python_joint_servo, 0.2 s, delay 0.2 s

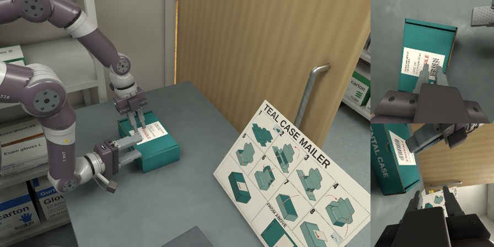R joints -8 31 80 77 -5 -92 -90, 494 -111 141, 97 22 -9, 9 1 100, 50. L joints -15 49 18 76 27 27 -96, 548 10 108, 15 -25 -96, -99 -5 -14, 18. Torso joints 824. Base. Camera 266 -808 846, 38 67 -64, 89 -46 4
right.servo_j([-0.139, 0.534, 1.392, 1.348, -0.080, -1.612, -1.576])
right.gripper.move(0.050)
left.servo_j([-0.266, 0.854, 0.320, 1.332, 0.463, 0.463, -1.675])
left.gripper.move(0.018)
torso.move(0.824)
base.move(0.000, 0.000, 0.000)

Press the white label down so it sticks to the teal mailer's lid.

left.servo_j([-0.111, 0.630, 0.374, 1.495, 0.490, 0.486, -1.854])
left.gripper.move(0.050)
